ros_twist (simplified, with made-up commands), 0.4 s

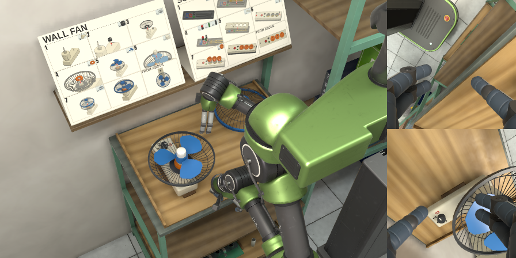R 549 144 1081, -4 16 -99, -89 45 11, 61, tips 0 -40 145, 12 39 146, -12 39 147. L 262 204 998, 1 -22 -98, 85 51 -11, 51, tips 0 35 146, 12 -34 147, -12 -34 146. Base. Camera -407 675 2354, 57 -29 -77, -47 -88 -1

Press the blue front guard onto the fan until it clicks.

right_twist: {linear: {x: 0.086, y: -0.208, z: -0.103}, angular: {x: 0.24, y: -0.15, z: -0.15}}
right_gripper: {position: 0.061}
right_thumb: {thumb_x: 0.000, thumb_y: 0.000, thumb_z: 0.000}
right_index: {index_x: 0.000, index_y: 0.000, index_z: 0.000}
right_middle: {middle_x: 0.000, middle_y: 0.000, middle_z: 0.000}
left_twist: {linear: {x: 0.000, y: -0.001, z: 0.000}, angular: {x: 0.00, y: 0.00, z: 0.00}}
left_gripper: {position: 0.052}
left_thumb: {thumb_x: 0.000, thumb_y: 0.000, thumb_z: 0.000}
left_index: {index_x: 0.000, index_y: 0.000, index_z: 0.000}
left_middle: {middle_x: 0.000, middle_y: 0.000, middle_z: 0.000}
cmd_vel: {linear: {x: 0.000, y: 0.000}, angular: {z: 0.000}}
